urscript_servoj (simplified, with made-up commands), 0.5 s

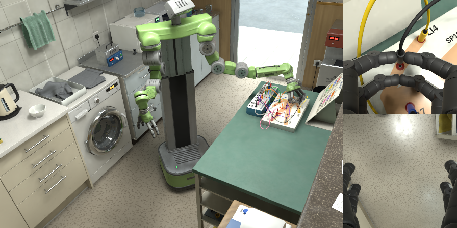R joints 26 -37 95 56 113 157 58, 397 -341 905, -2 3 -100, 87 48 0, 126, tips 18 -74 147, 18 74 147, -18 74 147, -18 -74 147. L joints 67 24 40 32 64 -91 53, 460 716 870, 66 7 -75, 10 -99 0, 6, tips 18 11 131, 18 -11 132, -18 -6 131, -18 6 130. Torso joints 669. Base. Camera 1962 -517 2111, -80 17 -57, 27 96 -9
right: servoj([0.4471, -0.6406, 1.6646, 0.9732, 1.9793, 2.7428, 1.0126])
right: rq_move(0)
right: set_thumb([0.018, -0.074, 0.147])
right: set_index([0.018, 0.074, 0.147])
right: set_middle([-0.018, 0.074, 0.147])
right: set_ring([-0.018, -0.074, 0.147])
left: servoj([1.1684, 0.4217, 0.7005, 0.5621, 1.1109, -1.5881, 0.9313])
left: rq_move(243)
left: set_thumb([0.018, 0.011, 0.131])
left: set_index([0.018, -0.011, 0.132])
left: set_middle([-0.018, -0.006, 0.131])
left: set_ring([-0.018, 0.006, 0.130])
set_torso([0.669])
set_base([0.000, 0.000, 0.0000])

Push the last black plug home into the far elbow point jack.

left: servoj([1.1717, 0.4178, 0.6876, 0.5622, 1.1080, -1.5732, 0.9116])
left: rq_move(255)
left: set_thumb([0.018, 0.008, 0.129])
left: set_index([0.018, -0.006, 0.129])
left: set_middle([-0.018, -0.003, 0.128])
left: set_ring([-0.018, 0.003, 0.128])
